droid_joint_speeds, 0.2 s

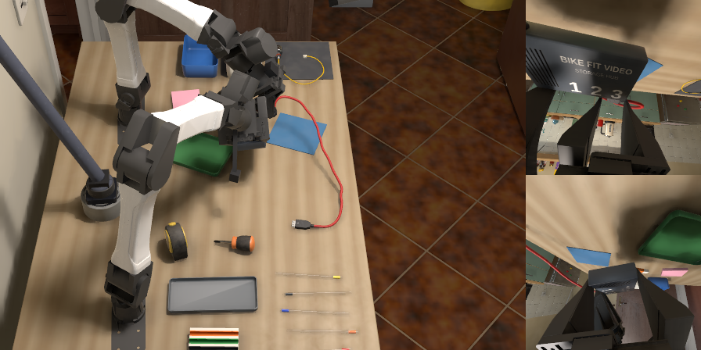R joints 52 18 96 24 82 -30, 354 85 948, 29 61 -74, -96 16 -24, 70. L joints 24 -3 114 31 101 10, 409 171 971, 63 -7 -77, 17 98 5, 36. Camera 224 -1204 2232, 8 67 -73, 99 -11 2

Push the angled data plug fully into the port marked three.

[0.00, 0.00, 0.00, 0.00, -0.01, 0.00, 0.21, 0.00, 0.00, -0.04, 0.11, 0.00, 0.00, 0.52]
